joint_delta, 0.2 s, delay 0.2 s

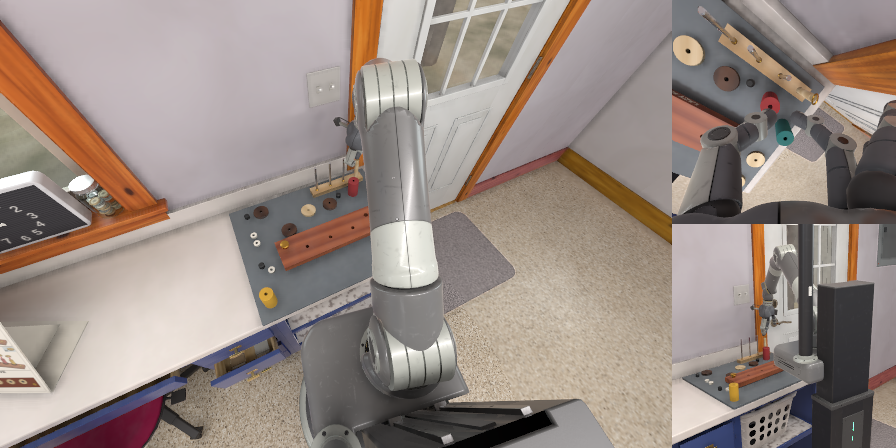R joints 6 46 -10 80 2 52 10, 746 -131 967, 19 3 -98, 68 -72 12, 17, tips 0 -22 175, 30 125 157, 0 19 178, -30 124 157. Torso joints 804. Base. Head -15 56. Camera 9 139 1662, 55 -14 -82, -25 -97 0

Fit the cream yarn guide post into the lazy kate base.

R470559439407514526651501t500500500i500501500m500501500r500500500 E501500
